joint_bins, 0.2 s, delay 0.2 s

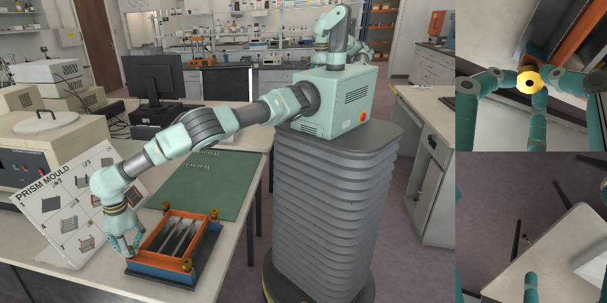R joints 107 66 -64 134 -115 148 153, 284 -300 373, 0 0 -100, 72 70 0, 142, tips 0 -82 147, 71 41 147, -71 41 147. L joints 47 100 -89 56 -77 72 -160, 151 795 91, 1 -1 -100, 5 -100 1, 21, tips 0 18 145, 12 -16 144, -18 2 144. Torso joints 350. Base. Camera -517 907 692, 72 -54 -44, -62 -78 -6

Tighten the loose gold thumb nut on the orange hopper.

128 128 128 128 128 128 128 255 128 128 128 128 128 128 128 128 128 127 131 132 132 124 130 129 51 128 131 128 130 127 128 126 127 128 128 128 128 128
